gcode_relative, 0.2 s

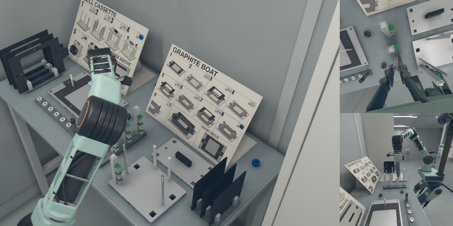R 396 293 148, 0 -1 -100, 12 -99 1, 17. Base. Camera -15 -565 1135, 44 56 -70, 79 -61 1

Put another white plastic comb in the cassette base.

G91 G1 X0.2 Y-0.8 Z8.3 A0.0 B0.0 C0.0 S0.3
